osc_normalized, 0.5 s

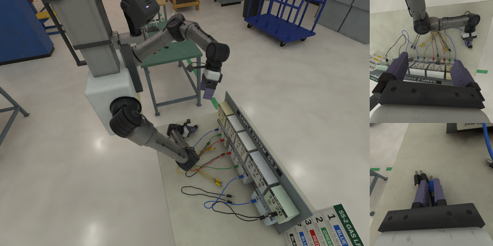R 386 38 26, 87 17 -47, 19 -98 0, 14. L 401 -165 524, -34 -21 -92, 17 94 -28, 94. Base. Camera 175 -768 1033, 13 66 -74, 96 -26 -6

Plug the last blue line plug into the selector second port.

[0.009, -0.099, 0.178, 0.000, 0.000, -0.012, 1.00, 0.000, 0.000, 0.000, 0.000, 0.000, 0.000, -1.00, 0.000, 0.000, 0.000]
